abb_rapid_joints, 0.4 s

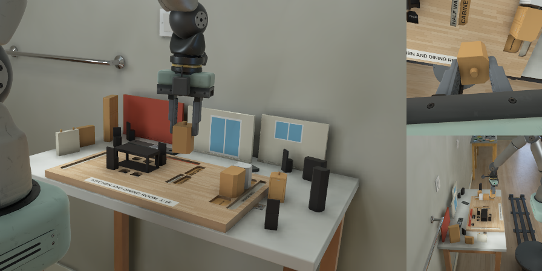R joints -4 22 -15 120 9 39 -32, 462 -62 159, 0 0 -100, 27 -96 0, 37. Torso joints 528. Base. Camera -236 -490 360, 85 46 -25, 49 -87 5
MoveAbsJ [-4.1,21.7,-14.6,120.1,8.6,39.3,-31.8], vmax, fine, tool0;
g_MoveTo 37.0;
Set_torso [528.2];
Set_base [0.0,0.0,0.0];

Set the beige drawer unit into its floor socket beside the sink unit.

MoveAbsJ [5.0,28.9,-17.5,116.2,13.4,37.0,-31.7], vmax, fine, tool0;
g_MoveTo 25.6;
